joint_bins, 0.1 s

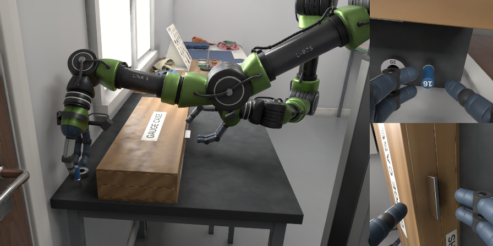R joints -58 -12 115 -91 -57 -100, 470 35 77, 85 0 -53, -53 1 -85, 53, tips 0 -36 145, 12 34 146, -12 35 147. L joints -1 51 49 -40 -95 -93, 763 276 68, 9 0 -100, 1 100 0, 30, tips 0 24 145, 12 -23 147, -12 -23 147. Torso joints 588. Base. Camera 471 975 464, 3 -93 -36, -100 -5 3

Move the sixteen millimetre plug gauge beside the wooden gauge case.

128 128 128 128 128 128 108 128 128 128 128 128 128 128 128 128 128 128 126 128 130 129 60 128 128 128 128 128 128 128 128 128 128 128 128 128
